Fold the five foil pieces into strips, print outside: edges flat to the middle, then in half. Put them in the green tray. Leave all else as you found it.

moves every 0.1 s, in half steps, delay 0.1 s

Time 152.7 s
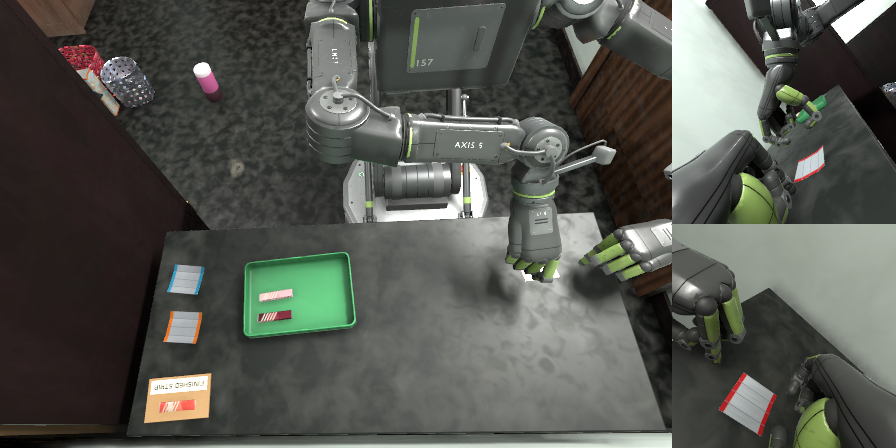C563 R569669321500600500509500400023t517521606i517573607m506544575r491540566l478539560e489613355 L595673320442580484577560521000t521456580i518454624m506457574r490460567l478461560e664650400

R506500502500500500500e512504500 L498498502
Re502502500
hold
hold
R498498502
R498498504
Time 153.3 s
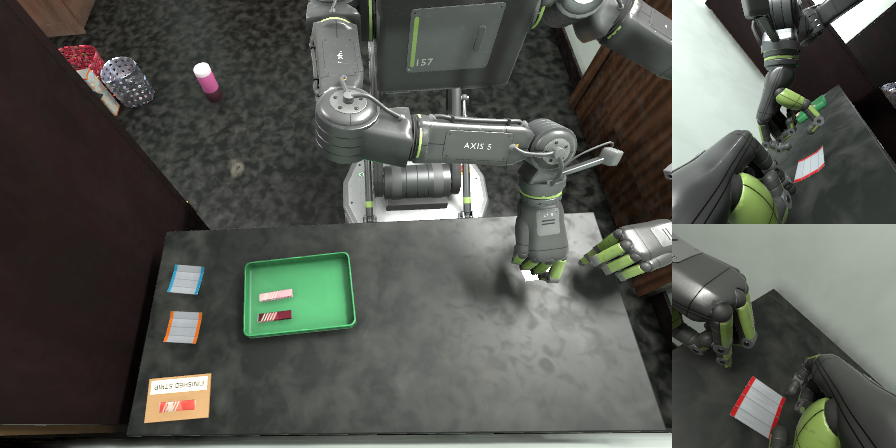C563 R571670321500600500509500400023t517521606i517573607m506544575r491540566l478539560e492613355 L595673320442580484577560521000t521456580i518454624m506457574r490460567l478461560e664649401

R496496506
hold
hold
hold
R498500504498500500500 L482498500
R498504506494500498500 L464498498
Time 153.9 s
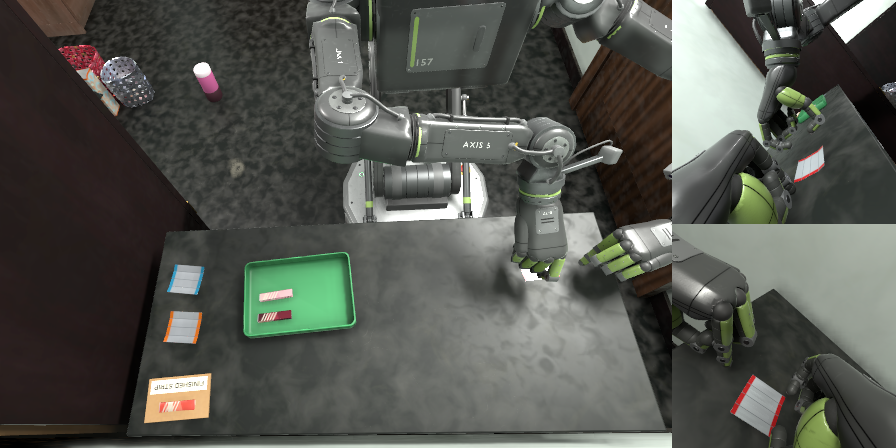C563 R571670322500600500509500400023t517521606i517573607m506544575r491540566l478539560e492613355 L595673320442580484577560521000t521456580i518454624m506457574r490460567l478461560e664649401

R496508510492500498500 L448498498
R494510510492500498500 L442498498
R496514510492500500500 L452506498
R496518508494500500500 L470510498
R498520506496500500500 L486510500
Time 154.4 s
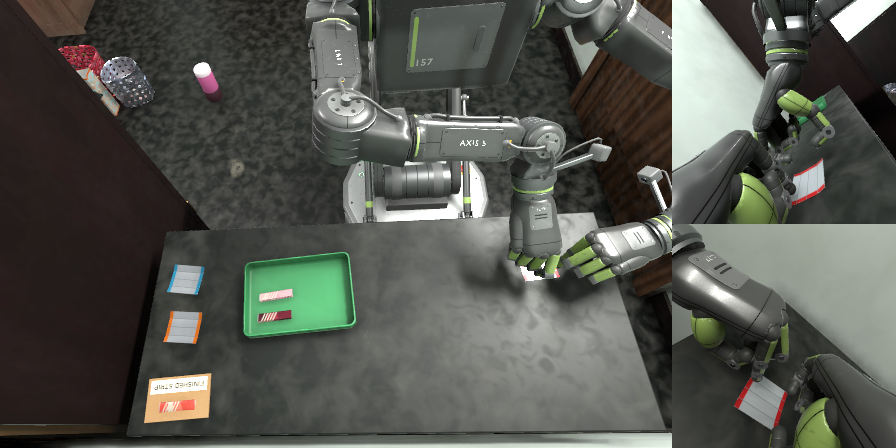C563 R571673323501600494509494401023t517521606i517573607m506544575r491540566l478539560e491614355 L583674319442580485578560521000t521456580i518454624m506457574r490460567l478461560e661652396

R498516502 L494508502
R498512502 L498508502
R498512502 L500508502
R498512502 L500508502
R500510500 L500508502
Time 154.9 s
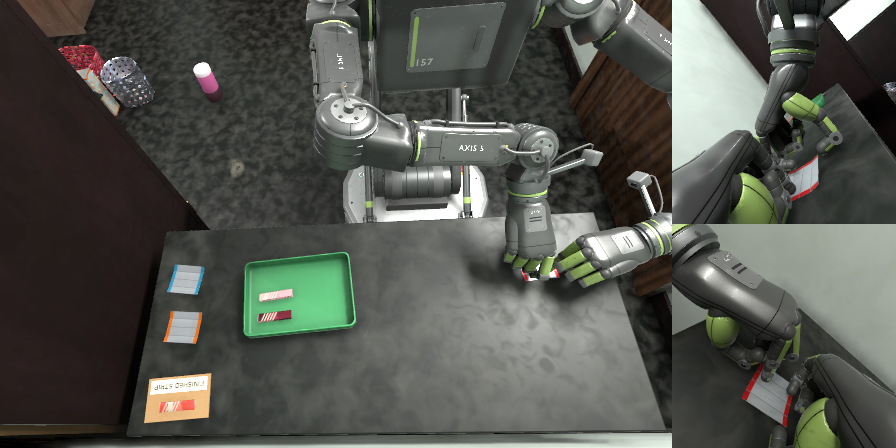C563 R571678324501600492509492401023t517521606i517573607m506544575r491540566l478539560e492617354 L582677319442580484577560521000t521456580i518453624m506457574r490460567l478461560e660654396

R500506500 L500508502i499499500
Li499499500
hold
Rt500500501 Li499498501
R498502500t499495501i499504500
